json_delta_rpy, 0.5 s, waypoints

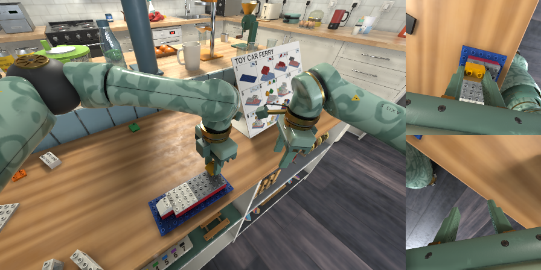R 550 -154 81, 0 0 -100, 100 8 0, 48. L 494 35 65, 1 1 -100, -72 -69 -1, 30. Base. Head 10 42. Camera 215 15 434, 73 13 -67, 17 -98 0

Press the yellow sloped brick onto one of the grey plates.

{"right": {"position": {"x": -0.1, "y": 0.1, "z": 0.1}}, "left": {"position": {"x": -2.0, "y": -0.1, "z": -8.7}, "rotation": {"roll": -0.1, "pitch": 0.0, "yaw": -0.2}, "grip": 0.00}, "base": {"forward": 0.2, "left": 0.0, "turn_left": 0.0}, "head": {"pan": 0.2, "tilt": -0.3}}
